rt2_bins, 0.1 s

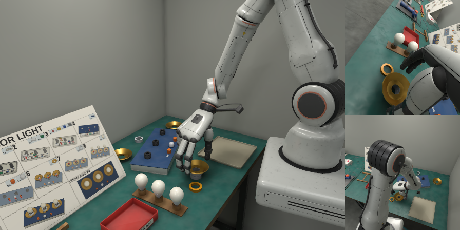R 420 -20 65, 0 3 -100, 35 94 3, 108, tips 21 2 177, 34 131 178, 9 131 178, -14 57 94, -30 56 84. Base. Camera 151 775 594, 39 -84 -37, -91 -41 -1

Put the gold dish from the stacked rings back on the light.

0 127 128 125 128 128 128 53 128 128 128 128 128 128 128 128 128 128 128 128 128 128 128 128 128 128
